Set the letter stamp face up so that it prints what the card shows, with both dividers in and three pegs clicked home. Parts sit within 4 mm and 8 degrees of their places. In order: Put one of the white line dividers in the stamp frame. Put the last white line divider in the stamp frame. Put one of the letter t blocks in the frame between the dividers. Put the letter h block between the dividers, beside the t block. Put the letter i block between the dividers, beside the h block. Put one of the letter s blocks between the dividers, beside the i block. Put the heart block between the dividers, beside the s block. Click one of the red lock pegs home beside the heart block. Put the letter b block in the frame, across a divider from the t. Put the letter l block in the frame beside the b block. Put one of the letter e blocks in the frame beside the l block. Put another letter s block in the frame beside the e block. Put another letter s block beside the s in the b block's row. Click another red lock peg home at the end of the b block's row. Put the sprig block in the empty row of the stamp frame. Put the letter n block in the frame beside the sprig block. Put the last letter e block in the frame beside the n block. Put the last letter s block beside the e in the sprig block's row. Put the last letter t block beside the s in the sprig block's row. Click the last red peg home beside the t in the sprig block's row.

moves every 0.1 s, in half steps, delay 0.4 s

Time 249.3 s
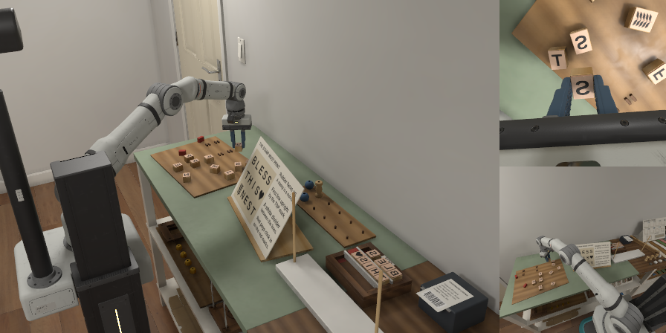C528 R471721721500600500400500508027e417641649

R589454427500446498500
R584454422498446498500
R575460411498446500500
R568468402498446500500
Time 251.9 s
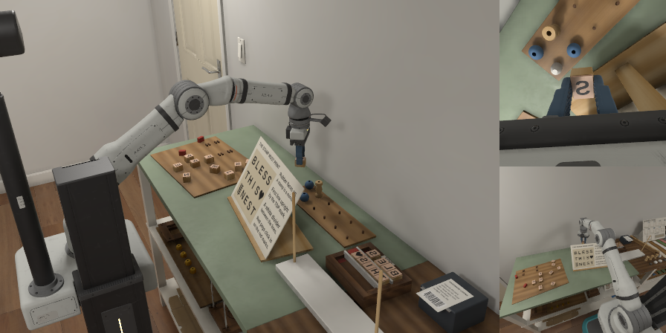C528 R526701642500600500474500404027e444626600

B448501496
B452501497
B457501498
B462501499
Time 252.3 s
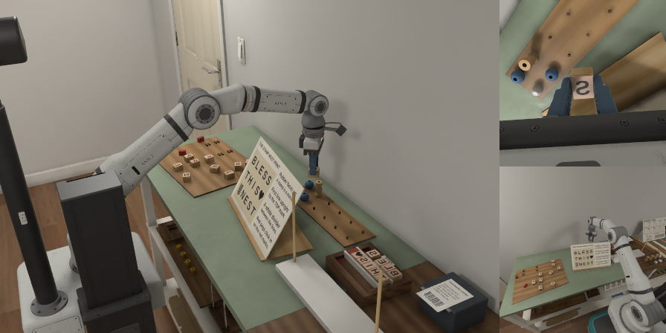C528 R536701621500600500473500404027e454626581

B469501500
B478502501
B487502502
hold
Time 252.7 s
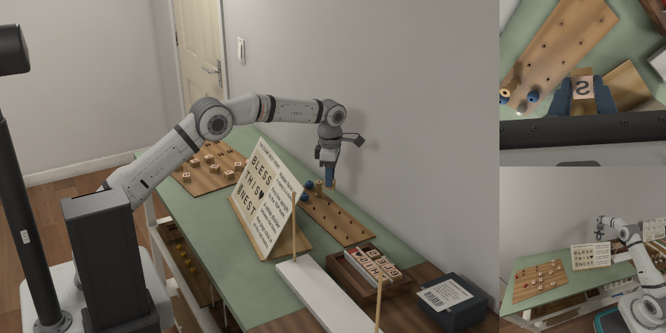C528 R545701602500600500471500404027e463626563

hold
hold
hold
hold
